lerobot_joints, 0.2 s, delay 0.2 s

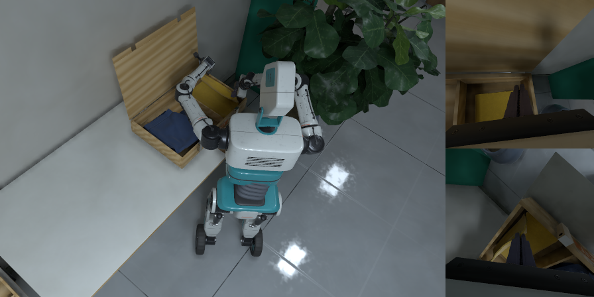R joints 118 -11 -142 74 -54 31 162, 582 80 930, 37 22 -90, -93 14 -35, 3. L joints 86 30 -94 58 65 -58 95, 743 284 931, 56 11 -82, 72 -55 42, 3. Torso joints 376. Base. Camera -931 376 2528, 57 -12 -82, -1 -99 13
{"right_j1.pos": 118.1, "right_j2.pos": -11.4, "right_j3.pos": -141.7, "right_j4.pos": 73.8, "right_j5.pos": -54.2, "right_j6.pos": 31.2, "right_j7.pos": 161.7, "right_grip.pos": 2, "left_j1.pos": 86.0, "left_j2.pos": 30.1, "left_j3.pos": -93.7, "left_j4.pos": 58.2, "left_j5.pos": 65.1, "left_j6.pos": -57.8, "left_j7.pos": 95.1, "left_grip.pos": 2, "t1.pos": 375.7, "forward.pos": 0.0, "left.pos": 0.0, "turn_left.pos": 0.0}

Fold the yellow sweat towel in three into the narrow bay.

{"right_j1.pos": 115.3, "right_j2.pos": -11.9, "right_j3.pos": -139.4, "right_j4.pos": 73.4, "right_j5.pos": -59.0, "right_j6.pos": 33.2, "right_j7.pos": 164.8, "right_grip.pos": 0, "left_j1.pos": 84.5, "left_j2.pos": 33.6, "left_j3.pos": -94.1, "left_j4.pos": 62.4, "left_j5.pos": 64.5, "left_j6.pos": -56.3, "left_j7.pos": 96.3, "left_grip.pos": 0, "t1.pos": 375.8, "forward.pos": -0.1, "left.pos": 0.0, "turn_left.pos": 0.0}
